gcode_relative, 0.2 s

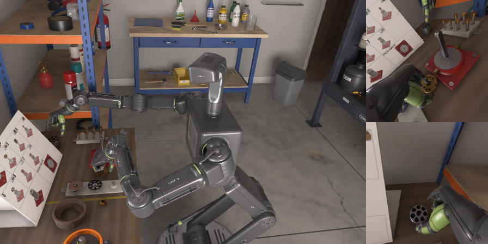R 740 -308 83, 23 39 -89, 85 -52 0, 49, tips 15 3 125, 15 90 125, 6 44 75, -10 40 66, -21 39 60. L 486 -59 26, -10 -10 -99, -93 36 6, 16, tips 15 -25 124, 15 -69 126, 6 -43 75, -10 -40 66, -22 -39 60. Base. Camera 370 1039 992, -18 -82 -54, -98 17 6

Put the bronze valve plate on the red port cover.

T1 G91 G1 X0.0 Y0.0 Z0.0 A0.0 B0.0 C0.0 S48.5
T2 G91 G1 X-1.4 Y0.0 Z-6.5 A0.0 B0.0 C0.0 S15.9
